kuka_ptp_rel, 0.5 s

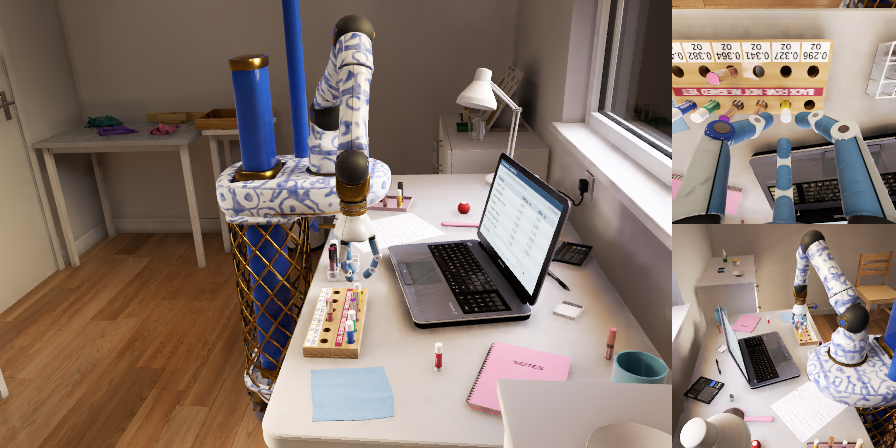R joints 65 44 -14 107 18 32 -151, 168 -439 105, -1 -1 -100, 50 87 -1, 30, tips 0 -23 147, 20 12 147, -20 12 147. Torso joints 574. Base. Camera 307 -1600 695, -14 92 -37, 99 13 -5

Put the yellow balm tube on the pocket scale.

PTP_REL {A1 1.18, A2 4.04, A3 1.87, A4 -0.51, A5 0.77, A6 -3.73, A7 -0.42}
GRIP(30.1)
